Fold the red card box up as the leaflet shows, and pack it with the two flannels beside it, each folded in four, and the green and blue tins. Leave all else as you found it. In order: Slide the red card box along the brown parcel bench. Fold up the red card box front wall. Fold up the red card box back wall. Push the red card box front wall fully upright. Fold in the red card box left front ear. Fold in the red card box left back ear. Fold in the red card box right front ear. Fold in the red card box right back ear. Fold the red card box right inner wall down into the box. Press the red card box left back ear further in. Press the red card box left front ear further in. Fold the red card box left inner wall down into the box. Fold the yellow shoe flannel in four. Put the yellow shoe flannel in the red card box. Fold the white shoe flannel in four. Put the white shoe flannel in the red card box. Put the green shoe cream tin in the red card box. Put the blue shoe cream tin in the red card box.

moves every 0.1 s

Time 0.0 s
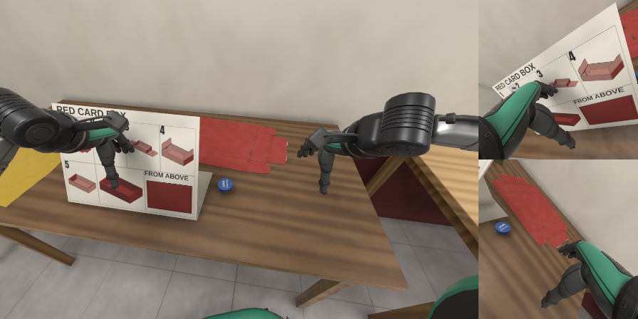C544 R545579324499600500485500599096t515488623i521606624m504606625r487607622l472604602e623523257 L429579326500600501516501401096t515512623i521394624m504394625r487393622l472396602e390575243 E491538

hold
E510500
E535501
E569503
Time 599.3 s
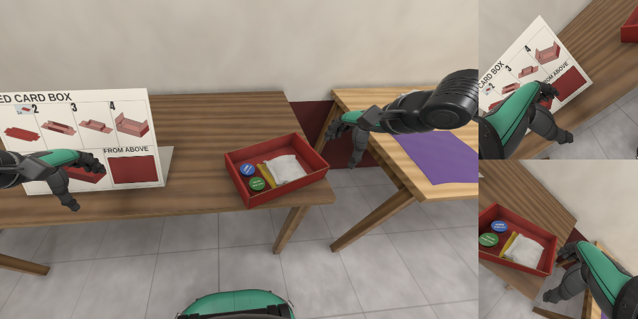C548 R565578331500600500478500598085t515497624i521596626m504597625r488597621l472598606e627530242 L412588308500600500500500400086t514504624i521404626m504403626r488403622l472402606e373522210 E495542

R531491491499497500500e502489470
R526493492500498500500
R515496495
hold
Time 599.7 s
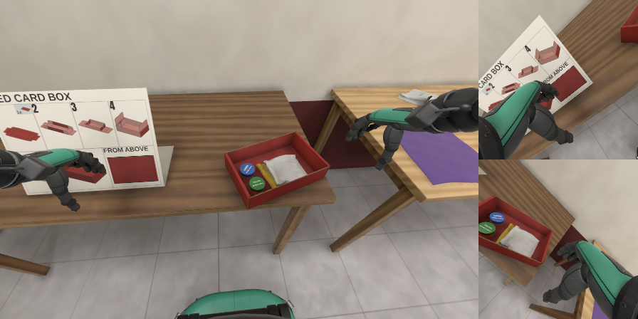C548 R576575327500600500474500597085t515497624i521596626m504597625r488597621l472598606e627525231 L412588308500600500500500400086t514504624i521404626m504403626r488403622l472402606e373522210 E495542

hold
hold
hold
hold
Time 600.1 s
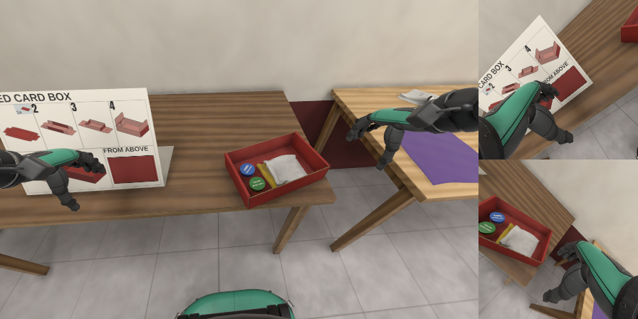C548 R576575327500600500475500597085t515497624i521596626m504597625r488597621l472598606e627525231 L412588308500600500500500400086t514504624i521404626m504403626r488403622l472402606e373522210 E495542

hold
hold
hold
hold
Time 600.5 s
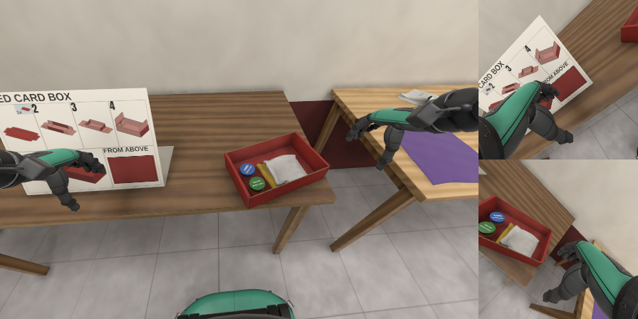C548 R576575327500600500475500597085t515497624i521596626m504597625r488597621l472598606e627525231 L412588308500600500500500400086t514504624i521404626m504403626r488403622l472402606e373522210 E495542

hold
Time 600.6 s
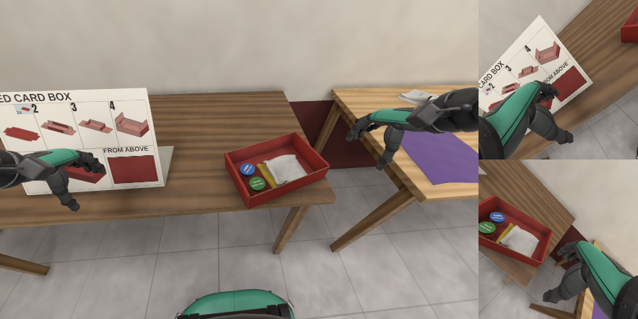C548 R576575327500600500475500597085t515497624i521596626m504597625r488597621l472598606e627525231 L412588308500600500500500400086t514504624i521404626m504403626r488403622l472402606e373522210 E495542

R500500500
done
